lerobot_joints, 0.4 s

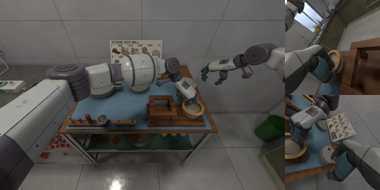R joints 110 71 -94 98 92 -43 -30, 761 -415 185, 20 -16 -97, 64 77 1, 49, tips 22 23 153, 30 92 155, 6 93 155. L joints 100 10 -91 76 115 -56 -82, 664 -258 93, 15 -23 -96, 67 74 -7, 10, tips 21 -38 153, 29 -67 154, 6 -70 154. Torso joints 473. Base. Head 0 46. Camera 200 0 635, 70 0 -72, 0 -100 0
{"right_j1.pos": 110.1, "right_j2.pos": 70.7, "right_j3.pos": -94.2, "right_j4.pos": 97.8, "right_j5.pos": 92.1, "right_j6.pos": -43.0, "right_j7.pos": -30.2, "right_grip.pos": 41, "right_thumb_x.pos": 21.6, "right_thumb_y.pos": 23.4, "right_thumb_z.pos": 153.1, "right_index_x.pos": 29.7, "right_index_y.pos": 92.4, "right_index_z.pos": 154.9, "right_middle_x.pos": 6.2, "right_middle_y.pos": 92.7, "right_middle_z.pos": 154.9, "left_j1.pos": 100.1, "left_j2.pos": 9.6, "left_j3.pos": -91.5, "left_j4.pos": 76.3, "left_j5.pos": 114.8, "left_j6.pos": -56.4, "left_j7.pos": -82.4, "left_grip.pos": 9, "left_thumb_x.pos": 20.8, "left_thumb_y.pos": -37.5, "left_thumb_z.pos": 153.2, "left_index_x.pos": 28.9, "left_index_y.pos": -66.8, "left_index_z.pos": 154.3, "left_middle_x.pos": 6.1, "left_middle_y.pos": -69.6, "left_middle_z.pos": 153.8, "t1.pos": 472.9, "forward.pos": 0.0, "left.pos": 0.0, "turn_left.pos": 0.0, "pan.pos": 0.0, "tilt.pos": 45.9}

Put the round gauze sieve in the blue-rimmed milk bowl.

{"right_j1.pos": 110.1, "right_j2.pos": 70.7, "right_j3.pos": -94.2, "right_j4.pos": 97.8, "right_j5.pos": 92.1, "right_j6.pos": -43.0, "right_j7.pos": -30.2, "right_grip.pos": 59, "right_thumb_x.pos": 21.5, "right_thumb_y.pos": 12.4, "right_thumb_z.pos": 153.1, "right_index_x.pos": 29.7, "right_index_y.pos": 102.8, "right_index_z.pos": 153.9, "right_middle_x.pos": 6.2, "right_middle_y.pos": 103.0, "right_middle_z.pos": 153.9, "left_j1.pos": 100.0, "left_j2.pos": 9.6, "left_j3.pos": -91.4, "left_j4.pos": 76.3, "left_j5.pos": 114.8, "left_j6.pos": -56.4, "left_j7.pos": -82.5, "left_grip.pos": 11, "left_thumb_x.pos": 21.1, "left_thumb_y.pos": -36.4, "left_thumb_z.pos": 153.3, "left_index_x.pos": 28.9, "left_index_y.pos": -68.6, "left_index_z.pos": 154.3, "left_middle_x.pos": 6.1, "left_middle_y.pos": -72.1, "left_middle_z.pos": 153.9, "t1.pos": 472.8, "forward.pos": 0.0, "left.pos": 0.1, "turn_left.pos": 0.0, "pan.pos": 0.0, "tilt.pos": 45.9}
